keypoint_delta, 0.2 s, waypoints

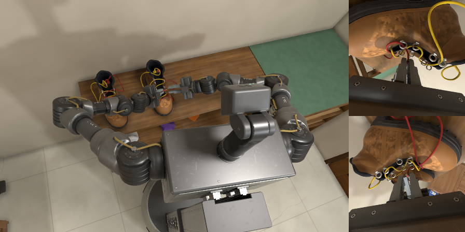R 91 1054 654, -86 50 13, 26 64 -72, 14. L 39 1066 646, 52 54 67, -28 -63 73, 4. Base. Camera 1196, 9 90 43, 99 -10 0

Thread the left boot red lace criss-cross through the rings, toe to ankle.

R500498496508507515507508517 L511494500472516504470511512 B500500500
